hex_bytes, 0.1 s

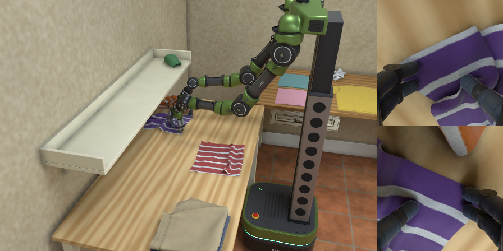R -56 1164 2092, 2 100 0, 96 -2 28, 51, tips 0 -34 146, 12 33 147, -12 33 147. L -105 1161 1928, -8 99 8, -67 -11 74, 49, tips 0 33 146, 12 -33 147, -12 -33 147. Base. Camera 1182, -1 51 86, 100 2 0

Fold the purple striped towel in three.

80180180A80080080099E8008008008008008008008008008267D27F87AE8018009B780080980D800800800800800800800800800
